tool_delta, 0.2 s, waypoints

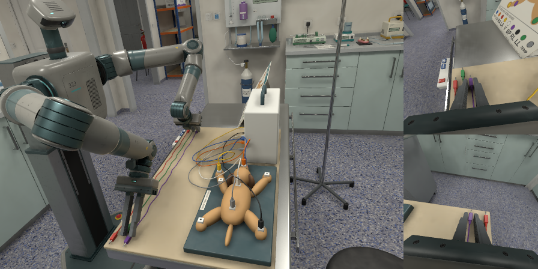R -286 606 599, -19 71 -68, -96 0 27, 18. L -92 607 1288, 19 71 68, 96 0 -27, 18. Base. Camera 641, -4 44 89, 99 10 0

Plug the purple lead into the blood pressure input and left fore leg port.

R497499506500500500500 L497501506500500500500 B500500500
